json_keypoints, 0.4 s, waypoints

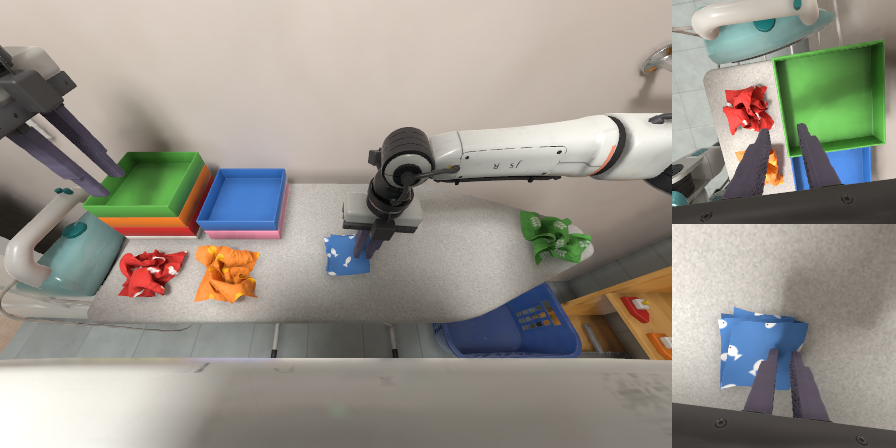R 381 -61 895, 0 12 -99, 0 -99 -12, 16. L 420 390 1078, 0 0 -100, 100 -1 0, 36. Base. Head 0 55. Camera 142 0 1344, 57 0 -82, 0 -100 0
{"right": {"points": [381.3, -75.2, 1014.4, 381.0, -43.0, 897.4, 381.0, -79.2, 893.1]}, "left": {"points": [420.0, 389.8, 1197.6, 447.7, 389.8, 1077.6, 392.1, 390.1, 1077.7]}, "base": [0.0, 0.0, 0.000], "head": [0.001, 0.959]}

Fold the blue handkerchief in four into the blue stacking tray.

{"right": {"points": [380.6, -72.9, 1025.7, 380.7, -21.6, 910.5, 380.8, -99.1, 902.3]}, "left": {"points": [420.1, 389.8, 1197.6, 447.7, 389.8, 1077.6, 392.1, 390.1, 1077.6]}, "base": [-0.1, 0.1, 0.000], "head": [-0.001, 0.958]}
